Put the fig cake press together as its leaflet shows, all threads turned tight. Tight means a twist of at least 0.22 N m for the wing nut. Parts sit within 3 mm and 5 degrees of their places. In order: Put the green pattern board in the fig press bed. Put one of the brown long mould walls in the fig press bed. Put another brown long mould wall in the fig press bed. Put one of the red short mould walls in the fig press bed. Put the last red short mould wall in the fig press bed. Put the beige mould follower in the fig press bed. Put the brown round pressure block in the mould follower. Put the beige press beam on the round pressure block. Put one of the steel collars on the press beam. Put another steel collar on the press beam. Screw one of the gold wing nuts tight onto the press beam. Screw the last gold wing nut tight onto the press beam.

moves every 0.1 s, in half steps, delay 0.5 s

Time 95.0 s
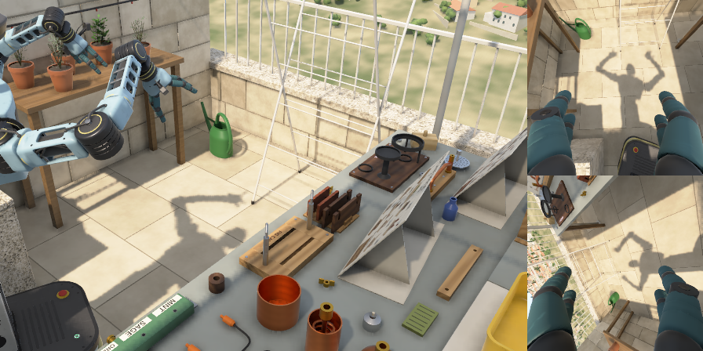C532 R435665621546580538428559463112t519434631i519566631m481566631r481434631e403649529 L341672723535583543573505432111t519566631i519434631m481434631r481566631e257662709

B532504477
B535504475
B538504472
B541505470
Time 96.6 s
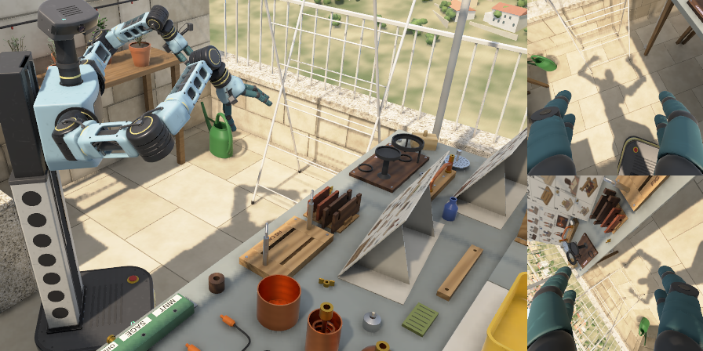C532 R498666604556580520420559489112t519434631i519566631m481566631r481434631e439649527 L443672731547583530547505412111t519566631i519434631m481434631r481566631e362662746

B565507452
B565506452
B565506452
B565507452
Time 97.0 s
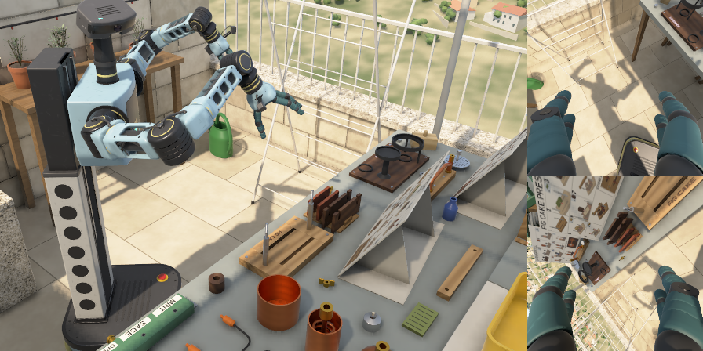C532 R521666590558580513419559500112t519434631i519566631m481566631r481434631e452649523 L484672724550583523535505406111t519566631i519434631m481434631r481566631e407662750

B565507453
B564506454
B563506454
B562506454
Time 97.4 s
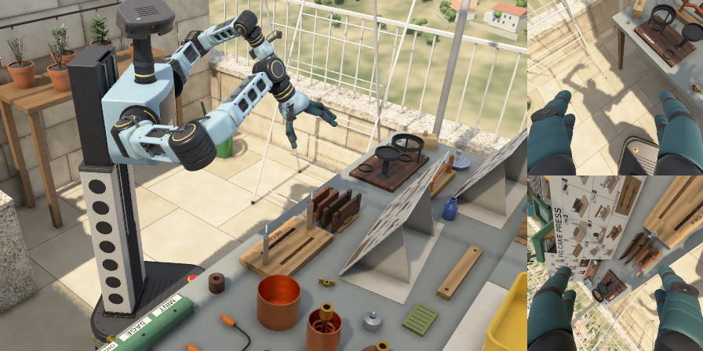C532 R546666571560580503420559513112t519434631i519566631m481566631r481434631e465649516 L531672708553583514519505402111t519566631i519434631m481434631r481566631e453662748

B561507455
B560506456
B558506458
B556506459
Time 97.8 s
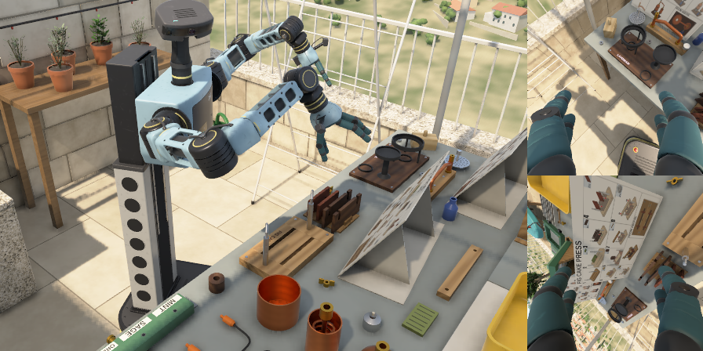C532 R565666551559580494423559524112t519434631i519566631m481566631r481434631e477649508 L570672689555583507505505400111t519566631i519434631m481434631r481566631e498662739

B553506461
B551506462
B549505464
B546505466
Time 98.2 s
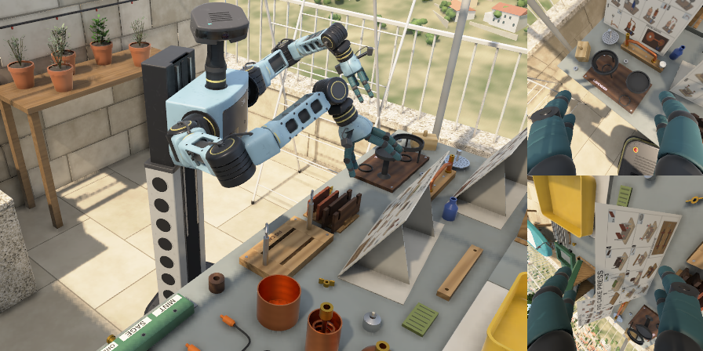C532 R579666532558580487426559533112t519434631i519566631m481566631r481434631e487649499 L599672669555583500493505400111t519566631i519434631m481434631r481566631e539662725

B543505469
B540505471
B537504473
B534504475
